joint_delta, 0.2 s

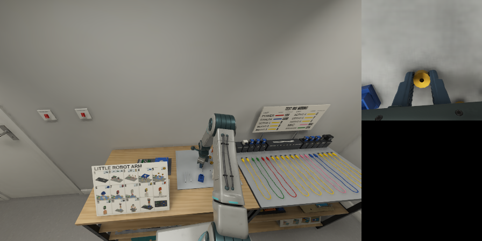R joints 15 58 5 98 -11 25 -58, 569 -97 23, 0 0 -100, 83 -56 0, 24. Torso joints 589. Base. Camera 11 139 858, 81 -10 -57, -12 -99 0

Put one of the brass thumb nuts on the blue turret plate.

R501494501503500503500476 B500500500
